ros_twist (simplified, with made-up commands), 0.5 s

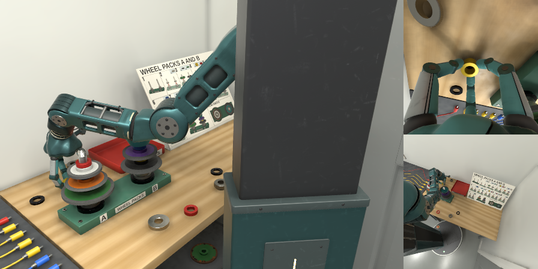R 235 517 22, 0 0 -100, -79 -62 0, 30, tips 0 -24 152, 18 11 152, -21 12 152. Base. Camera -628 198 541, 91 -6 -41, -7 -100 -1

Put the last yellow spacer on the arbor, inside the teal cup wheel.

twist: {linear: {x: 0.000, y: 0.002, z: 0.097}, angular: {x: 0.00, y: 0.00, z: 0.00}}
gripper: {position: 0.016}
thumb: {thumb_x: 0.000, thumb_y: 0.000, thumb_z: 0.000}
index: {index_x: 0.000, index_y: 0.000, index_z: 0.000}
middle: {middle_x: 0.000, middle_y: 0.000, middle_z: 0.000}
cmd_vel: {linear: {x: 0.000, y: 0.000}, angular: {z: 0.000}}
